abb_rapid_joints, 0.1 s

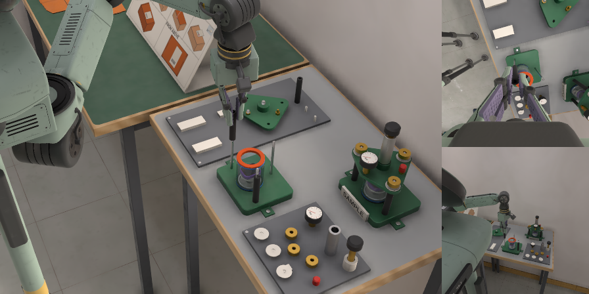R joints -51 115 65 117 -123 -98 -147, 579 -107 175, 1 0 -100, 96 -30 1, 11. Torso joints 591. Base. Camera 64 -927 1005, 37 62 -69, 86 -50 1
MoveAbsJ [-50.5,115.2,65.0,116.8,-123.3,-98.2,-147.3], vmax, fine, tool0;
g_MoveTo 11.0;
Set_torso [590.7];
Set_base [0.0,0.0,0.0];

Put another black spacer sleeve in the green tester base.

MoveAbsJ [-50.6,113.8,66.9,118.9,-121.4,-96.5,-148.0], vmax, fine, tool0;
g_MoveTo 8.3;
